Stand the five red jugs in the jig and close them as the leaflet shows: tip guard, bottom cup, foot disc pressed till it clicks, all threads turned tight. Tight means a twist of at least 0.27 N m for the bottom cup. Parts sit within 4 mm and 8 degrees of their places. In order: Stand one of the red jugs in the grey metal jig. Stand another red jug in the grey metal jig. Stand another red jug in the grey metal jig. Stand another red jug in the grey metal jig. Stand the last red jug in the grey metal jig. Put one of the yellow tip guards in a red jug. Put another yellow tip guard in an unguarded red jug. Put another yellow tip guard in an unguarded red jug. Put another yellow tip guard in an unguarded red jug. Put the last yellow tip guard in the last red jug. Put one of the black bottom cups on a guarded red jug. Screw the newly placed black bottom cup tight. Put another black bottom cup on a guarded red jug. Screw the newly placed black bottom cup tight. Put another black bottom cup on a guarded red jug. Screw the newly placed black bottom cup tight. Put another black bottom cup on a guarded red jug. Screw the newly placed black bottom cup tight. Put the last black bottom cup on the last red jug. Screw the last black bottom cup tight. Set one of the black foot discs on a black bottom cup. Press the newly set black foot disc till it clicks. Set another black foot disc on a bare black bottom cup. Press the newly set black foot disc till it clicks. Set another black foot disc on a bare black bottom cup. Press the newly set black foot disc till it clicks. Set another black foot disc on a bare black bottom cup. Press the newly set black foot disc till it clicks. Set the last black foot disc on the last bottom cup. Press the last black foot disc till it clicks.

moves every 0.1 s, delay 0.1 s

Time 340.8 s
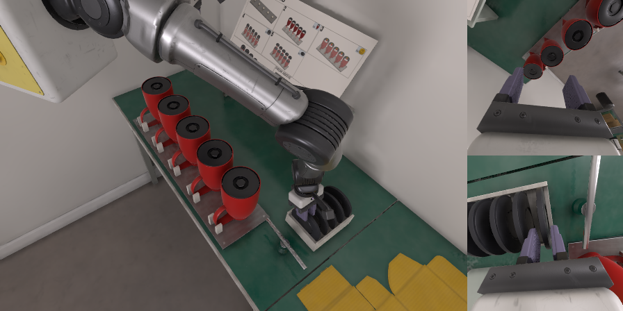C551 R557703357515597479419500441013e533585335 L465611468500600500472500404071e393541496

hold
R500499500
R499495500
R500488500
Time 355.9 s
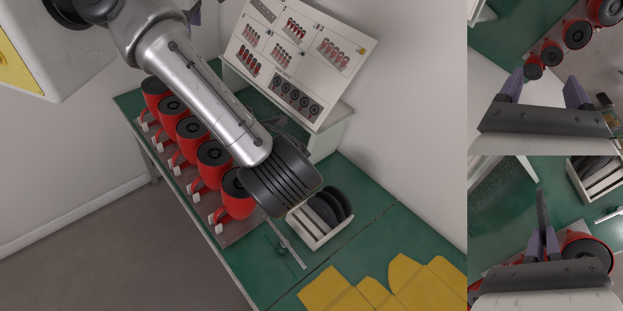C551 R520665397549584525530510405009e517592315 L465611468500600500472500404071e393541496

R449485544494469476500e481543526
R449485544493470474500e477544529
R448489541492471472500e473543531
R447494538492473471500e471540533
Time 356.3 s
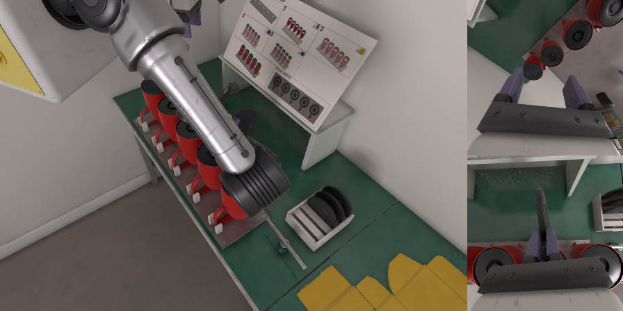C551 R495658418561564546572480434009e505615329 L465611468500600500472500404071e393541496

R446502535491475469500e469537533
R445508531491477468500e467533534
R443515528490479467500e464529534
R443520525490482466500e462526534
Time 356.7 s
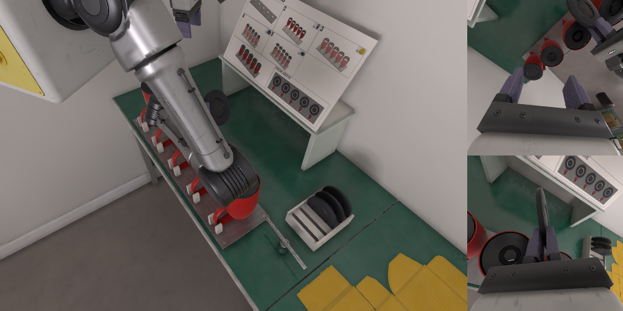C551 R474659431566545561573443462009e495626339 L465611468500600500472500404071e393541496

R442523524490484465500e460523536
R442523523490486464500e458520537
R444522522490489464500e456516537
R448520521491491467500
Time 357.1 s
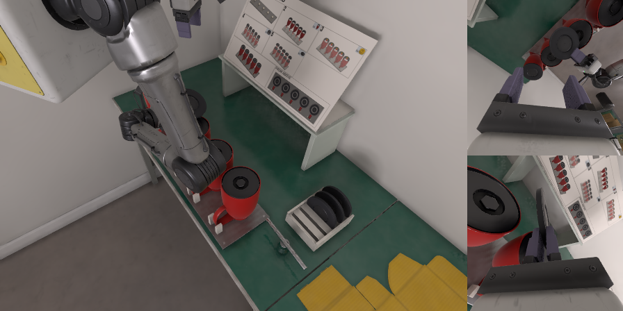C551 R447669442566515573533406490009e472638359 L465611468500600500472500404071e393541496

R461515516493494475500
R476510510495497484500
R490505504497499492500
hold
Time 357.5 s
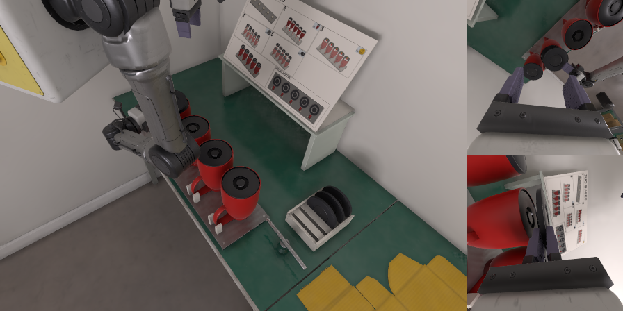C551 R432675448564500577501400500009e461640367 L465611468500600500472500404071e393541496

hold
R501500499500500500500
R500501500
R500504500
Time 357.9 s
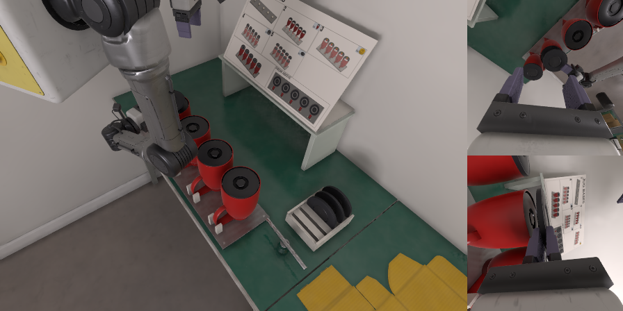C551 R432675448563500577500400500009e461640367 L465611468500600500472500404071e393541496

R500507500
R501510499
R501511499
R500508500
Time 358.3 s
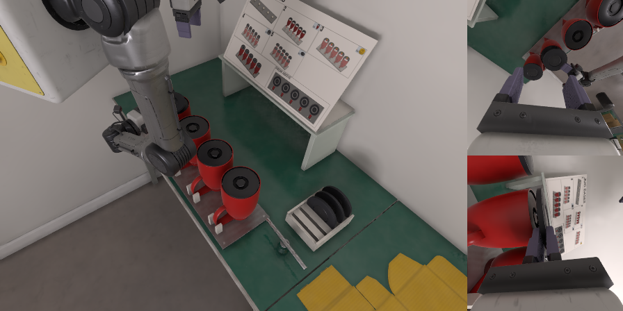C551 R432678448563500577500400500009e460640368 L465611468500600500472500404071e393541496

R500504500500500500511
hold
R500501500
hold
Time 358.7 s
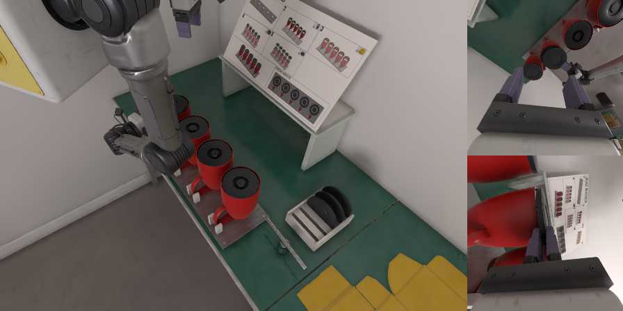C551 R432680448563500577500400500009e459640368 L465611468500600500472500404071e393541496

hold
hold
hold
R498499498
R496499495
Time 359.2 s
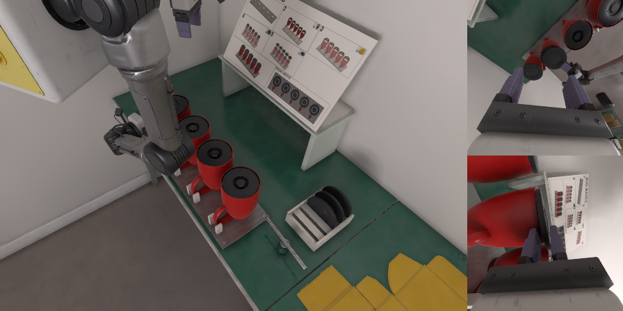C551 R432680448563500577500400500020e459640368 L465611468500600500472500404071e393541496

R492500490
R489499487
R492494491
R498489498
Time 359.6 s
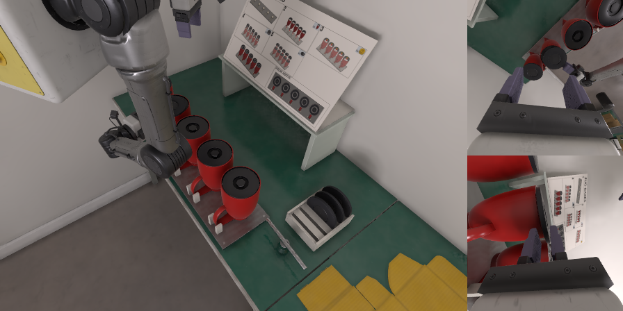C551 R428680444563500577500400500020e457640366 L465612468500600500472500404071e393541496

R504491505
R507496509
R508499511
R509500510
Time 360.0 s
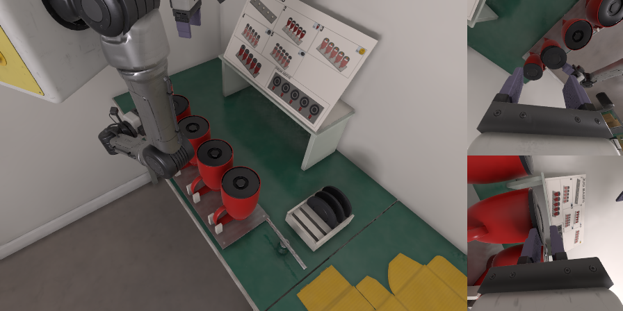C551 R430676447563500577500400500020e459640367 L465611468500600500472500404071e393541496

R507500507
R504500504
R501500502
hold
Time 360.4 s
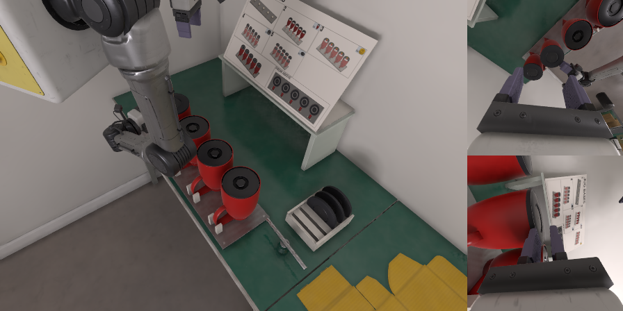C551 R432676449563500577500400500020e460640367 L465611468500600500472500404071e393541496

R500497500
R499494499
R499490498499500501500e506500498
R499487499498500502500
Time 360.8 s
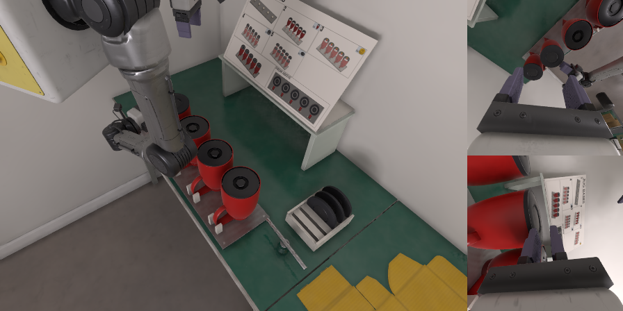C551 R432674448563501577500400501020e461640367 L465612468500600500472500404071e393541496

R506490507494500505500
R513496516489500509500
R519500523486500512500
R521502525484500513500
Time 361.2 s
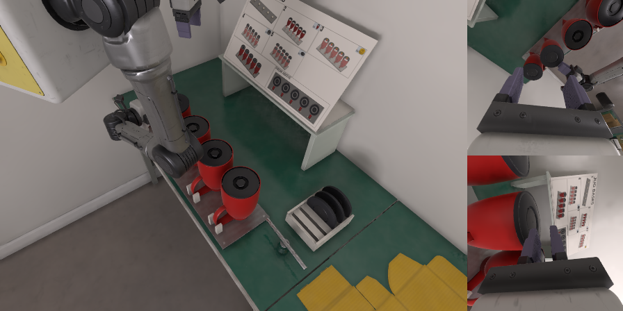C551 R437672454562519576512402515020e466640367 L465611468500600500472500404071e393541496

R519504523485500513500
R516505519487500511500
R509507511492500507500
R502509503
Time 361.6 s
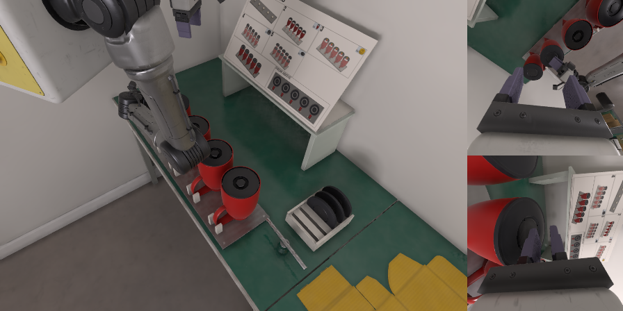C551 R443673462558541570526409532020e469639369 L465611468500600500472500404071e393541496

R499510499
R499509499e501499503
R499509499
R499510499
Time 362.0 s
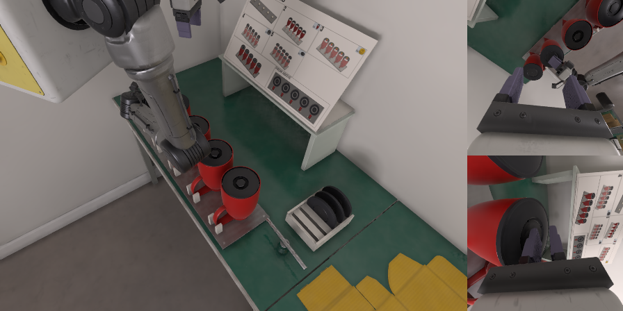C551 R443676462558542570526409532017e469639370 L465611468500600500472500404071e393541496

hold
hold
R500506499
R501500499
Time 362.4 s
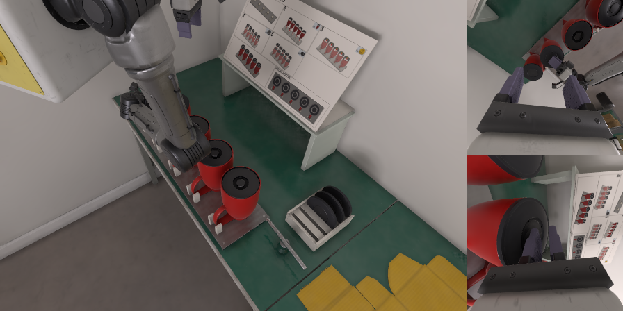C551 R443676462558541570526409532017e469639370 L465612468500600500472500404071e393541496

R502491499499500502500
R506482497500502504500
R520481489504507512500
R536486480507513521504
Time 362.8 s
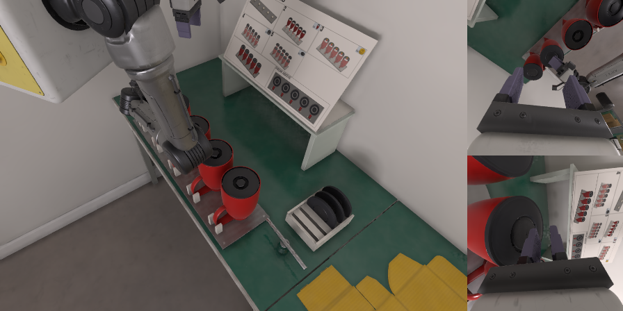C551 R446670460557545568535411529020e472638366 L465611468500600500472500404071e393541496

R549493470509519527500e526491462
R554498465510524530500e526488458
R555503463510526530500
R555506462510528530500
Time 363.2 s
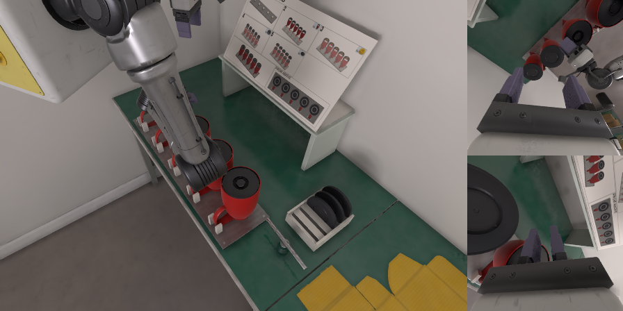C551 R469668446555561557574433500024e483634349 L465611468500600500472500404071e393541496

R555509460509530528500
R554511460509531527500
R553512460508532525500e512480464
R553511459507534523500e511481469
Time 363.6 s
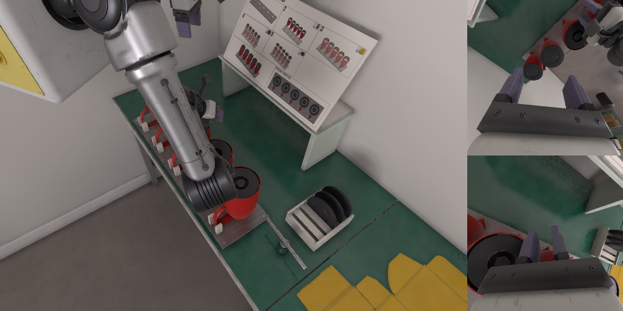C551 R489672432550574544585465461024e487628335 L465611468500600500472500404071e393541496

R554511459507536522500
R553512459506536521500
R553512459505537518500
R553512460504538516500
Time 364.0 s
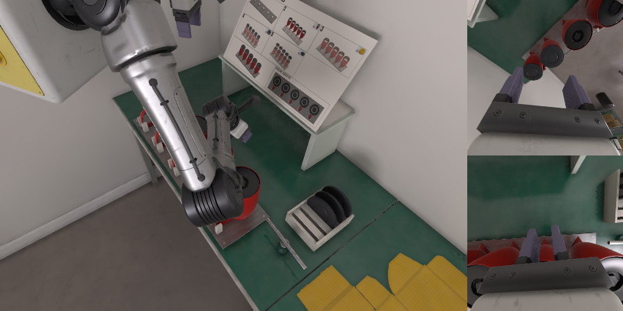C551 R515678412542587525554498416024e490619321 L465611468500600500472500404071e393541496

R551514459503539515500e497496493
R551514459503539513500e499499499
R552514459502540511500e499504505
R552514459500541510500e500508512
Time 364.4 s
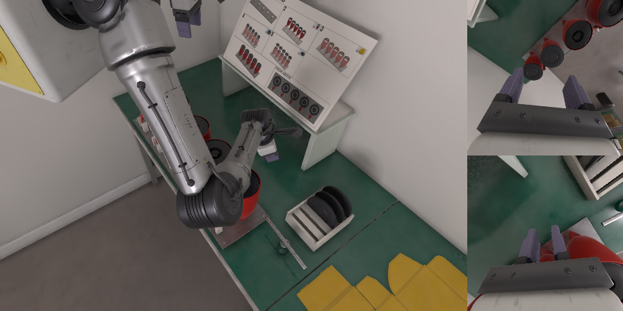C551 R534683397534594509505508400024e489618319 L465611468500600500472500404071e393541496

R551514460499541508500e504510518
R551514460498541506500e509509522
R550514461497540504500e514508526
R546512464496537502500e518505528
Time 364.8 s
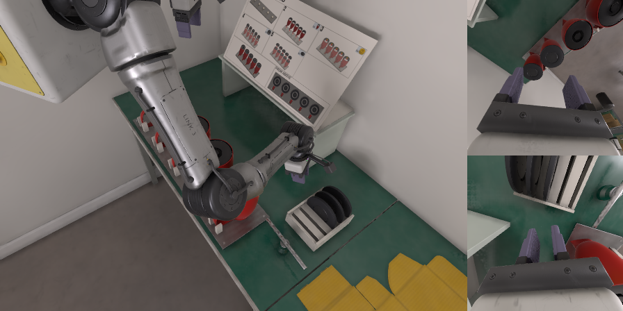C551 R559690377521597489440503420024e492623329 L465611468500600500472500404071e393541496

R534509474496528501500
R522505483497518500500
R511502492498508499500
hold
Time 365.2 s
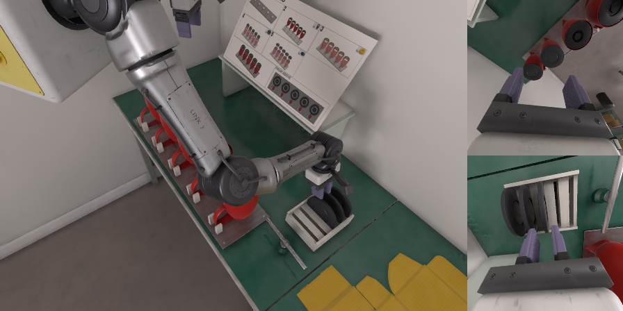C551 R570692369515597480419500441024e497623336 L465611468500600500472500404071e393541496

hold
hold
R501505499
R502510498
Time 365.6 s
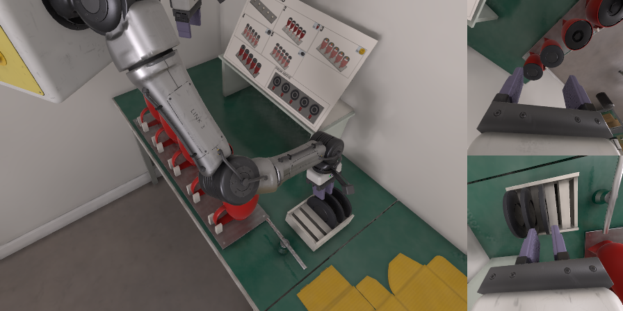C551 R570693369515597479419500441024e498623336 L465611468500600500472500404071e393541496

R502515497
R503518497
R503518497
R503515497
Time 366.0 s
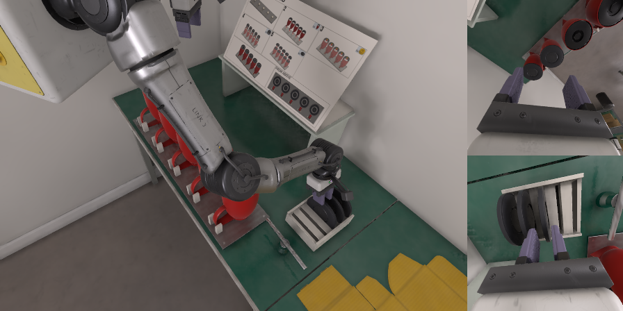C551 R571700368515597479419500441024e499624340 L465611468500600500472500404071e393541496

R502510497
R501506498500501500476
R500503499
R500501500500500500500
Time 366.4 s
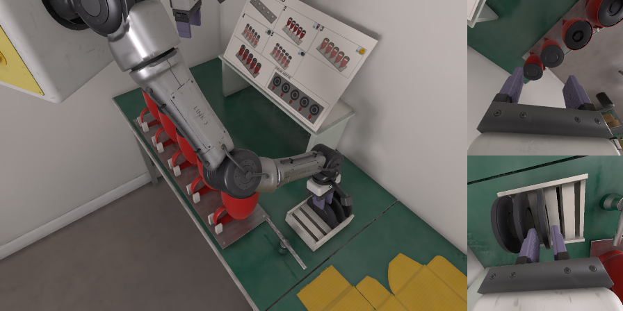C551 R572703367515597479419500441024e499624342 L465611468500600500472500404071e393541496

hold
R500500500
hold
R500499500
R500495500
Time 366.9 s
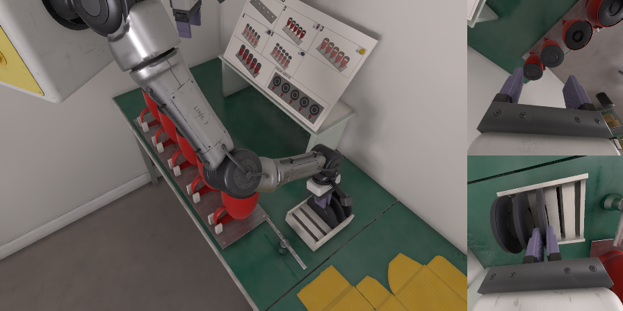C551 R572703367515597479419500441009e499624342 L465611468500600500472500404071e393541496

R500489500
R500479500
R499471501500499500500
R492467504501493499500
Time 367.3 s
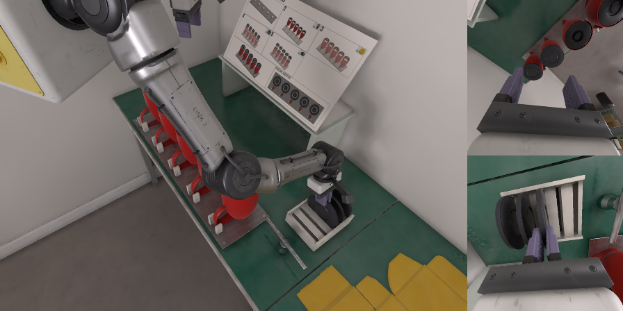C551 R572697367515597479419500441009e498623337 L465611468500600500472500404071e393541496

R483469510501486497500e487493470
R468473517501475494500e480492463
R456476524501466491500e475490460
R449478528500461489500e475487461
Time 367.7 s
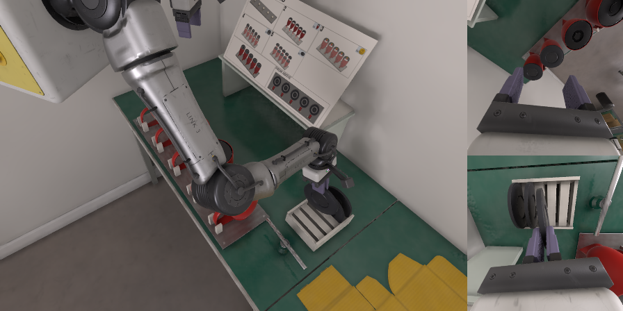C551 R562684373527595486438506422009e490620322 L465611468500600500472500404071e393541496

R448478530499461487500e480485466
R448477530497461485500
R447477530494461484500
R447477530492463482500
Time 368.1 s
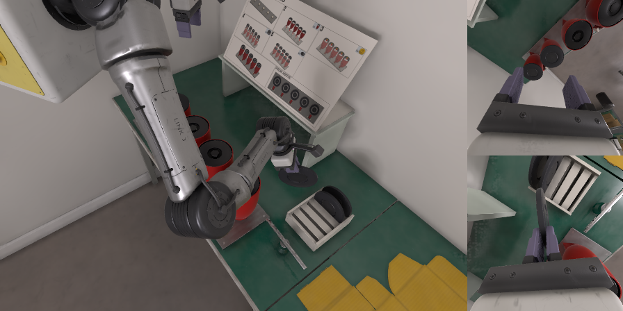C551 R540674384548587505492510401009e483614310 L465612468500600500472500404071e393541496

R447477530491464480500e493493489
R445478529489465478500e494497494
R445480527488467477500e493502500
R444483527486469475500e489508505
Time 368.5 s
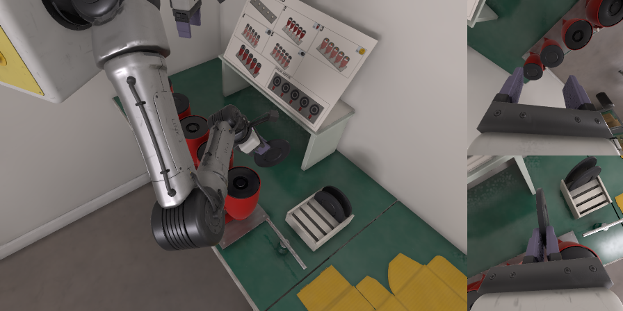C551 R517664396566572523543489410009e480613307 L465612468500600500472500404071e393541496

R444487525485472474500e486513509
R443493524484474472500e482517513
R443500523483475471500e480519516
R443508522482477470500e477521520
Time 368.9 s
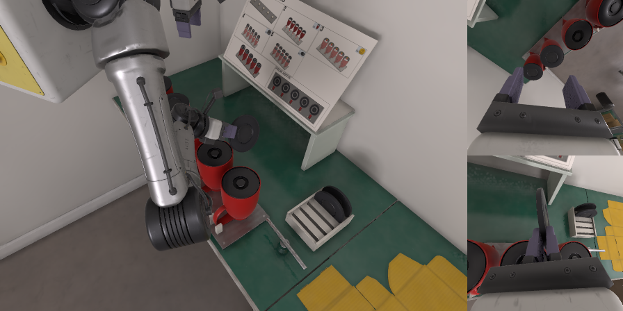C551 R496659405577553536562455435009e475617310 L465612468500600500472500404071e393541496

R445514521482480468500e475521523
R445520520481483467500e472522528
R446523519481485467500
R448524518482488467500
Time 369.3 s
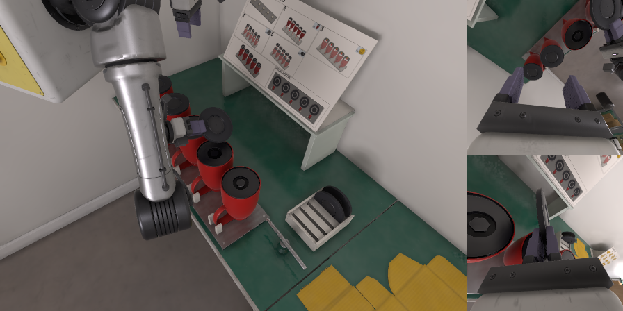C551 R469666415583523551540412475009e461628323 L465611468500600500472500404071e393541496

R452522517483491469500
R464516513487494477500
R477510508492497486500
R491505503496499493500
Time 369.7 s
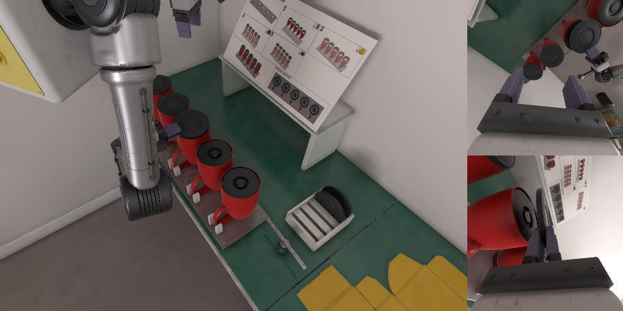C551 R451674421582502558504400498009e450634334 L465611468500600500472500404071e393541496

hold
hold
hold
hold
hold
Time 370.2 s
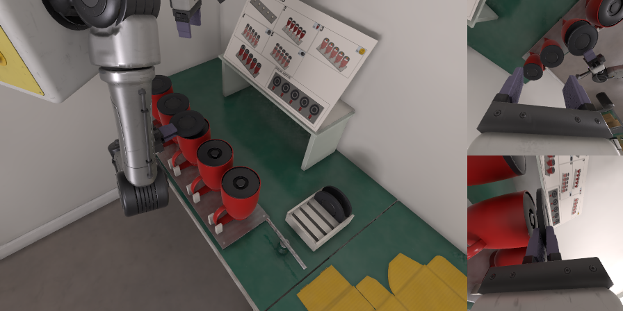C551 R450675422581500558500400500009e450634335 L465611468500600500472500404071e393541496

R500504500
R500508499
R500510500
R500511500
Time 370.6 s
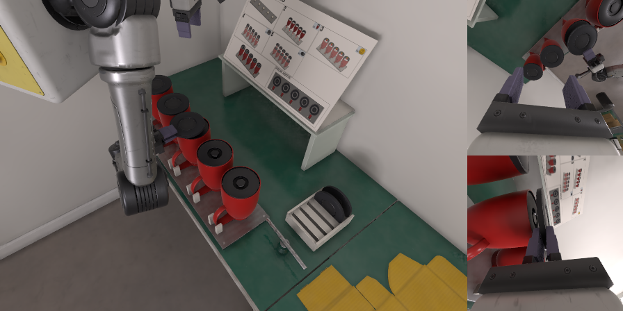C551 R450677422581500558500400500009e450634336 L465611468500600500472500404071e393541496

R500508500
R500504500500500500511
R501502500
hold
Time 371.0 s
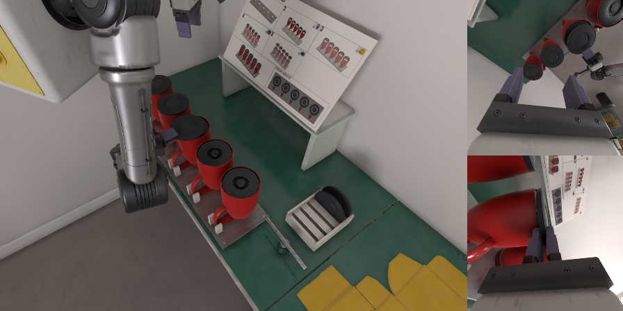C551 R450680422581500558500400500009e449635338 L465611468500600500472500404071e393541496

hold
hold
hold
R499500500
R497500498
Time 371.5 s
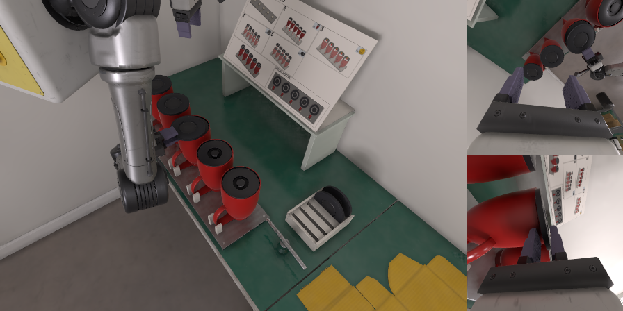C551 R450680422581500558500400500020e449635338 L465611468500600500472500404071e393541496

R494500496
R490500493
R487498491
R490493493
